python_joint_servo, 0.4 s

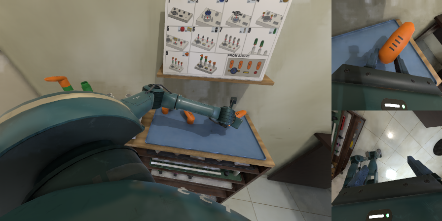R joints 89 92 -67 132 -75 106 -138, 282 -361 257, 0 0 -100, 0 -100 0, 110. L joints 66 35 -85 88 -156 59 74, 638 170 70, 75 3 -66, 4 -100 0, 41. Torso joints 414. Base. Head 49 41. Camera 84 64 530, 49 57 -66, 76 -65 0
right.servo_j([1.550, 1.608, -1.167, 2.305, -1.305, 1.852, -2.406])
right.gripper.move(0.110)
left.servo_j([1.159, 0.612, -1.491, 1.540, -2.721, 1.026, 1.288])
left.gripper.move(0.041)
torso.move(0.414)
base.move(0.000, 0.000, 0.000)
head.move(0.862, 0.720)

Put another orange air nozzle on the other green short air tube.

right.servo_j([1.552, 1.607, -1.164, 2.304, -1.303, 1.855, -2.405])
left.servo_j([1.146, 0.735, -1.508, 1.915, -2.746, 1.220, 1.374])
left.gripper.move(0.033)
torso.move(0.413)
head.move(0.860, 0.720)
